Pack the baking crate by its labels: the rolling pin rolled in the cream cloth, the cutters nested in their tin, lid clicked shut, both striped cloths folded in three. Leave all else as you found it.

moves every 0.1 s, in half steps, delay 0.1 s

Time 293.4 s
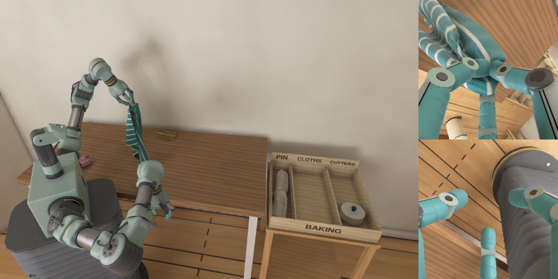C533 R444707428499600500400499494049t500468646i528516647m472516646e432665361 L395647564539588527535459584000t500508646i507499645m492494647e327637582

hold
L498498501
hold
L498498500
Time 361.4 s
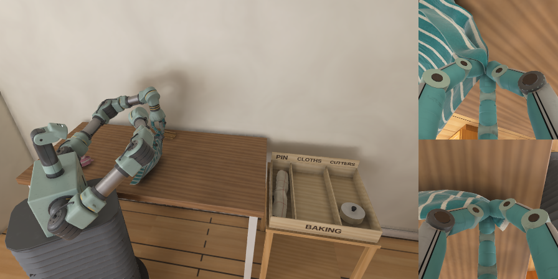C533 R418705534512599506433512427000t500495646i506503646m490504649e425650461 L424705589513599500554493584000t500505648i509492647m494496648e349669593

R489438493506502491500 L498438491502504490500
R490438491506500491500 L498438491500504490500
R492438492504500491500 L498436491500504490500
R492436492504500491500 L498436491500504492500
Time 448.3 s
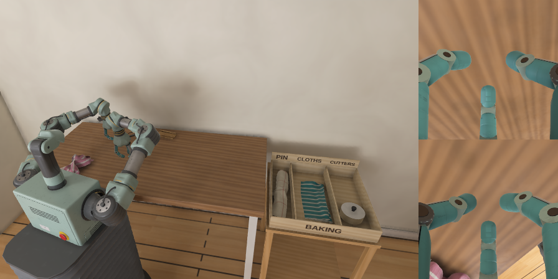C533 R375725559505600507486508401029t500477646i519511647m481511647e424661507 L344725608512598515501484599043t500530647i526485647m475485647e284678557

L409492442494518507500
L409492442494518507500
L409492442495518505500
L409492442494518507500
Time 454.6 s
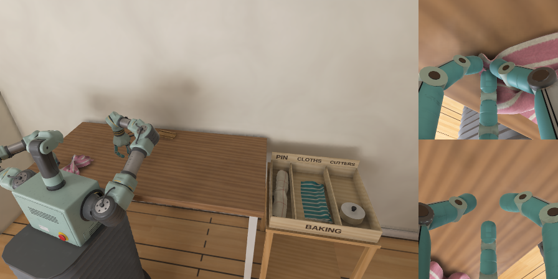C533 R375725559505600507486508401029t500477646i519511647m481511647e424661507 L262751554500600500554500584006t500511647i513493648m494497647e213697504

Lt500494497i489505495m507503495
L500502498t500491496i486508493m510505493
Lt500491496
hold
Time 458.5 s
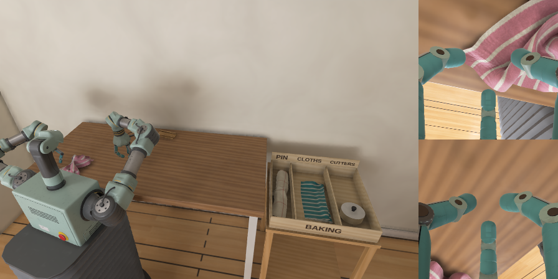C533 R375725559505600507486508401029t500477646i519511647m481511647e424661507 L265738558500600500584500555054t500535646i530483646m469483647e216693509

L493506504500528500500
L493506504500528500500
L493504504500528500500
L493504503500528500500
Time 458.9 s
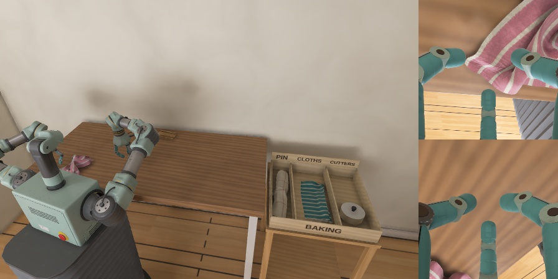C533 R375725559505600507486508401029t500477646i519511647m481511647e424661507 L264740559500600500591500540054t500535646i530483646m469483647e216693509

L493506503500526500500
L495510503502526500500
L495530503502520500500
L498550501
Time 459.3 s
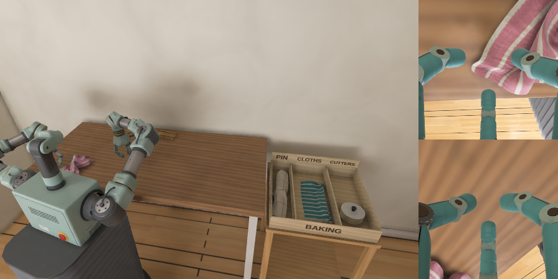C533 R375725559505600507486508401029t500477646i519511647m481511647e424661507 L262741560500600500597500525054t500535646i530483646m469483647e216693509

L499556498500504500500
L501546496
L501526496
hold
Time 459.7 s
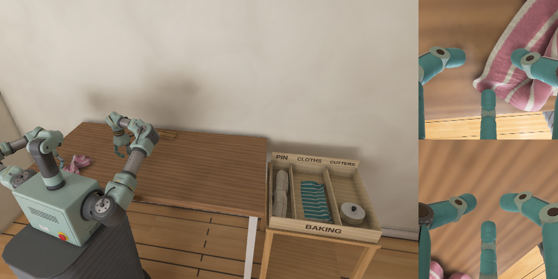C533 R375725559505600507486508401029t500477646i519511647m481511647e424661507 L262750561500600500598500520054t500535646i530483646m469483647e215694508

hold
hold
hold
Lt500496500i496502500m503502500
L503500497
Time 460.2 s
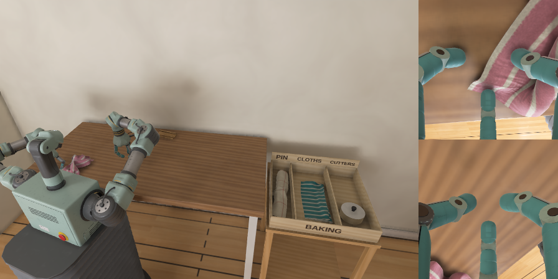C533 R375725559505600507486508401029t500477646i519511647m481511647e424661507 L262751561500600500598500520054t500535646i530483646m470482646e215695508

Lt500495500i496502500
L503500497t500496500i496502500m503502500
L503500497t500496500i496502500
L503500495t500496500i496502500m503502500
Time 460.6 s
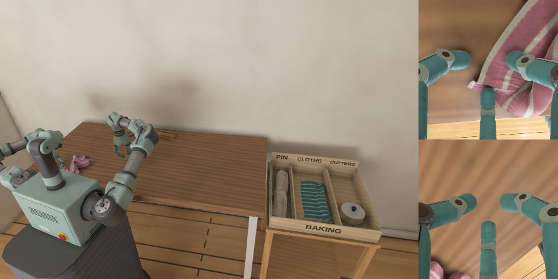C533 R375725559505600507486508401029t500477646i519511647m481511647e424661507 L262751561500600500598500520044t500529646i525486646m473484646e215695508

L503500495t500496500i496502500m503502501
L503500495t500496500i496502500
L503500495t500496500i496502500m503502500
Lt500496500i496502500m503503500
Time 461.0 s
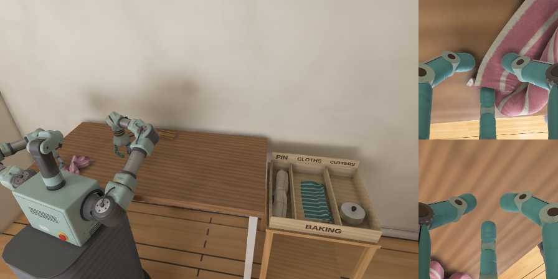C533 R375725559505600507486508401029t500477646i519511647m481511647e424661507 L263751560500600500598500520036t500525646i521488646m476485646e215695508

L503500495t500496500i496502500
L503500495t500496500i496503500m502503500
L503500495t500496500i496503500m502502501
L503500495t500496501i496503500m502502501
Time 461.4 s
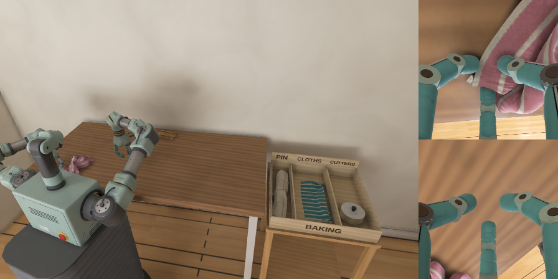C533 R375725559505600507486508401029t500477646i519511647m481511647e424661507 L263751560500600500598500520025t500519646i516491647m480488646e215695508

Lt500496501i496502500m503502501
L503500495t500496500i496502500m503502500
Lt500495500i496502500m504503500
L503500495t500495500i496503500
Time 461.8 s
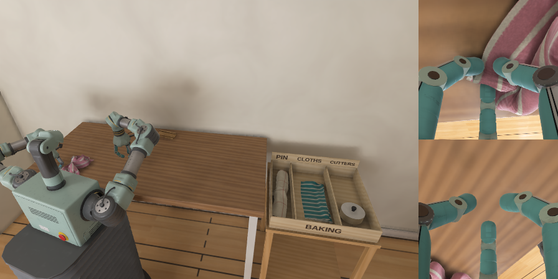C533 R375725559505600507486508401029t500477646i519511647m481511647e424661507 L264751559500600500598500520016t500514646i512493647m483489646e215695508

Lt500495500i495503500m503503500
L503502495t500495500i495503500m504503500
Lt500495500i494503499m504503500
L503502495t500494500i493504499m505504500
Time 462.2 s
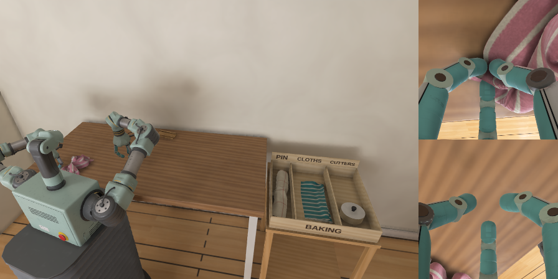C533 R375725559505600507486508401029t500477646i519511647m481511647e424661507 L264751559500600501598500520010t500510647i509495648m485490647e215695508

Lt500497499i495502498m502503499
Lt500493497i490505495m508507496
Lt500489494i486508491m512510493
Li486508492m512510494
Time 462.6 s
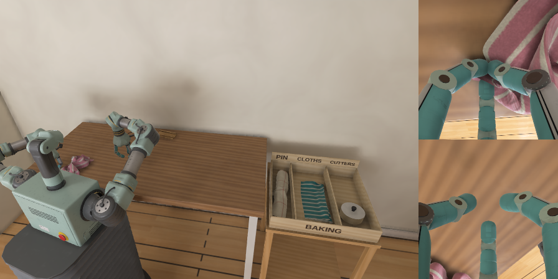C533 R375725559505600507486508401029t500477646i519511647m481511647e424661507 L264751559500600501598500520006t500507647i507496648m486490648e215694508

hold
Lm510507495
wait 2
Lt500487493i483511488m515510491
L503500497t500484491i480513485m518512488
L505488497i479513485
L511474498m518512488
L515454499
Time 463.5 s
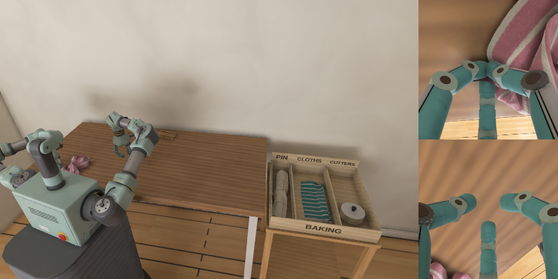C533 R375725559505600507486508401029t500477646i519511647m481511647e424661507 L265750559500600500598500520000t500505647i505496647m489492646e215694508

L518440500
L520430501m518512488
L520430501
L520430501i479513484
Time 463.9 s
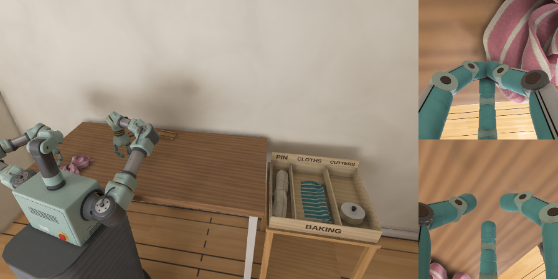C533 R375725559505600507486508401029t500477646i519511647m481511647e424661507 L267743559500600500598500520000t500505647i505496648m489492646e217693511

L520432501
L516444500
L513458499
L507476497
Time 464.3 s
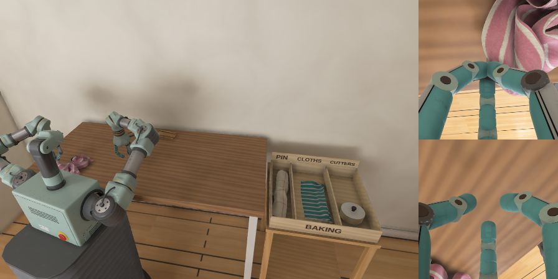C533 R375725559505600507486508401029t500477646i519511647m481511647e424661507 L270731560500600500598500520000t500505647i505496648m489493646e219690515

hold
hold
hold
hold
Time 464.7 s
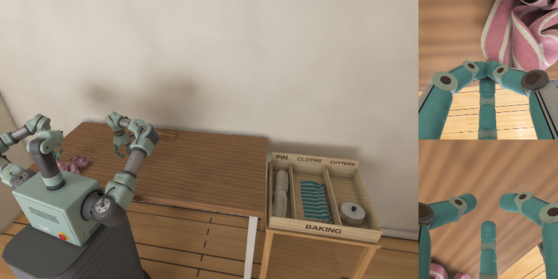C533 R375725559505600507486508401029t500477646i519511647m481511647e424661507 L271729560500600500598500520000t500505647i505496648m489493646e220689515

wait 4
R511492486507498504500t500492500i507504500m493504500 L513480499502502500500
R522486474512496509500t500487500i511507500m488506500 L523462499502502499500
R536478461521494515500i510506500 L539438499507504497500
R544474453526492519500 L548426499507504496500
R549472448530492521500 L554418498509504496500
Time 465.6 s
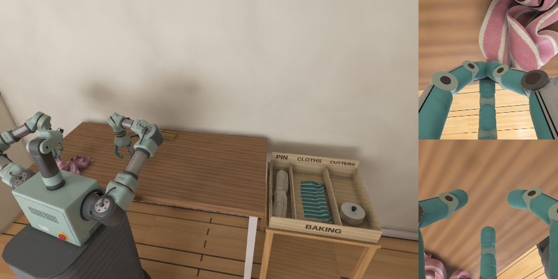C533 R378724557501599513488513402050t500466646i528516647m471516647e432661504 L274724561501600502598499519000t500505647i505496648m489493646e221687518

R550470444530492521500 L553416500507504496500
R548470445530492521500 L553414500507504496500e532450530
R548470445530490521500 L553414500507504496500
R548472445530490521500 L553414500510504494500
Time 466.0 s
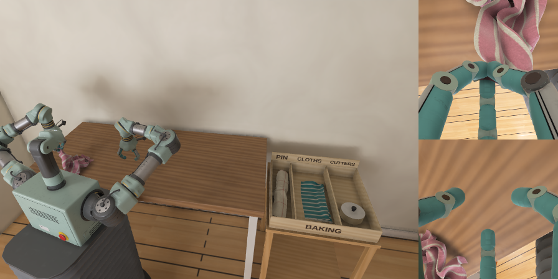C533 R385719550490595528490527404055t500465646i531518647m469517647e452663493 L282712561503600506599496517000t500505647i505496648m489493646e226680523

R550472446530490521500 L554416498510504494500
R550472446530490521500 L554416498510504494500
R547472447530492521500 L554416498509504496500
R542472450530492521500 L553414500509504496500
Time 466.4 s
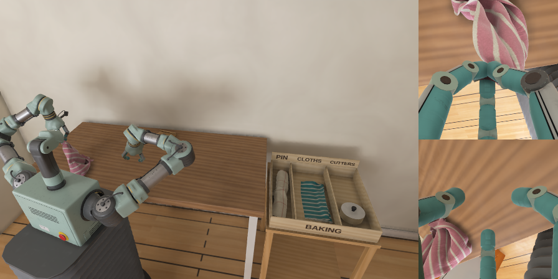C533 R392715541476587544491543410055t500465646i531518647m469517647e469669478 L291698562507599511599492514000t500505647i505496648m489493646e232671527

R536472453530492521500 L553416500509504496500
R527472457530490521500 L556418499509504496500
R520470459530490521500 L558420497509504496500
R515470464530490521500 L561424496509504496500
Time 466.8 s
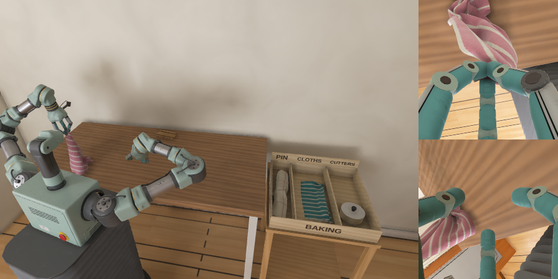C533 R399710534463574556488557418055t500465646i531518647m469517647e480677461 L300684562509598516599489511000t500505647i504496648m489493646e240662531

R510470467530490521500 L563426496510504494500
R507472469530490521500 L567430495508506494500
R507472469530490521500 L569432494508506494500
R507472469530490521500 L572436490508506494500
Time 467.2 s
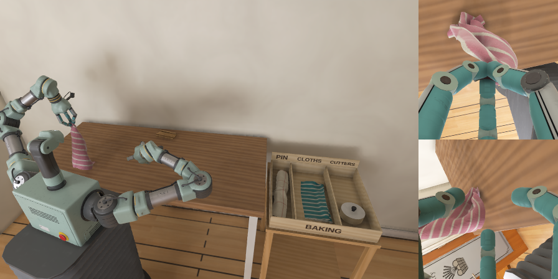C533 R401704528452558566485568429055t500465646i531518647m469517647e486685448 L310672562512597521599486508000t500505647i504496648m489493646e249652533

R507470469532492522500 L575438489508506494500
R507470469532492522500 L576442489508506494500
R507470469530492521500 L578444490508506494500
R507472469530490521500 L579446488508504494500
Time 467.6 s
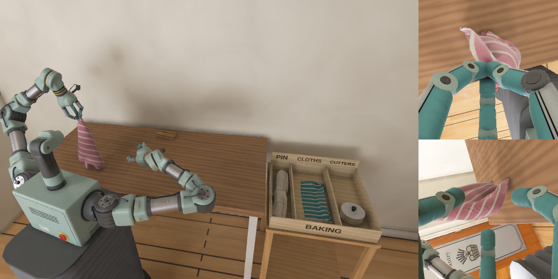C533 R403699523441536572478579443055t500465646i531518647m469517647e489692435 L325660561517595525598482503000t500505647i504496648m489493646e259645534

R505472470530490521500 L579446488508504494500
R505472470532488522500 L579444488508506492500
R504472472530490521500 L579444488508506492500
R504476476525492518500 L579444488508506492500
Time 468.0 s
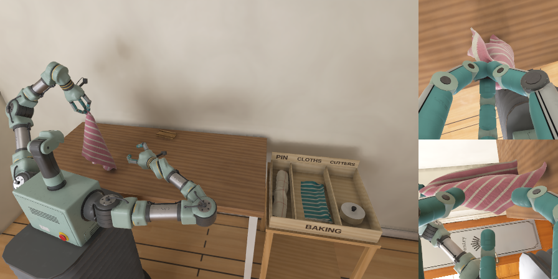C533 R404694519434518573472584454055t500465646i531518647m469517647e489697424 L337652560520594528598479500000t500505647i504496648m489493646e271638534

R502482484517494514500 L579446488510506494500e579470494
R498488491510496509500 L579446488510506494500
L578446490508506494500
R496496499502500500500 L578446490508506494500
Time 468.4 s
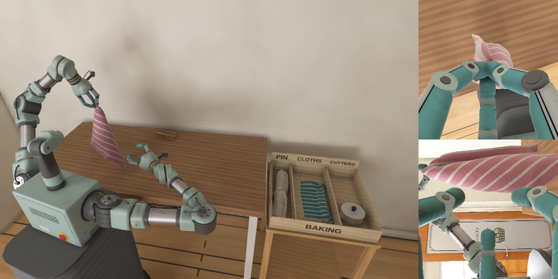C533 R405690515430501571465586464055t500465646i531518647m469517647e489699418 L351643558525592531597475496000t500505647i504496648m489493646e284632533

L575446489508504494500
L562456490508504494500
L545466492
L521482497503502497500
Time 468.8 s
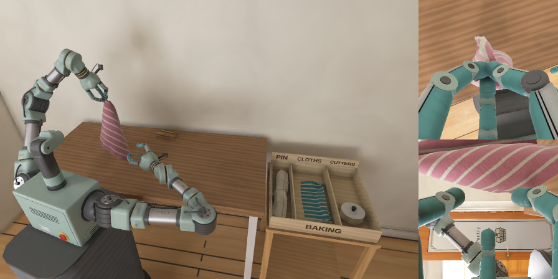C533 R405690515430500571464586465055t500465646i531518647m469517647e489699418 L366633557529589535596472491000t500505647i504496648m489493646e296626529

L506490499
hold
hold
hold
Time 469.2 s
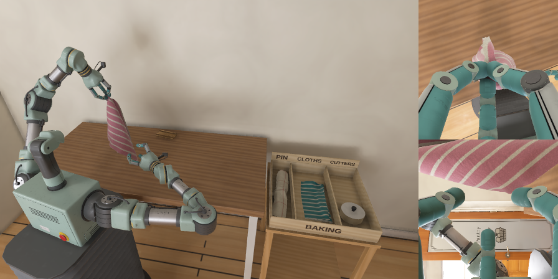C533 R405690515430500571464586465055t500465646i531518647m469517647e489699418 L370631557530588535595471490000t500505647i504496648m489493646e300625528

hold
hold
L494498499
L492500498
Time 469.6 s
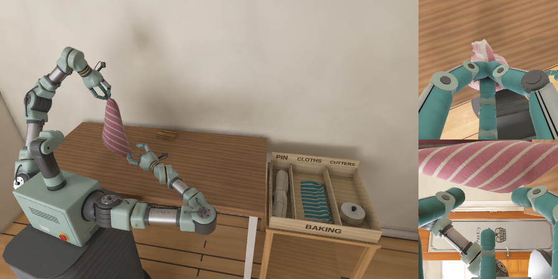C533 R405690515430500571464586465055t500465646i531518647m469517647e489699418 L370631557531588536595471490000t500505647i504496648m489493646e300625528

hold
hold
hold
hold
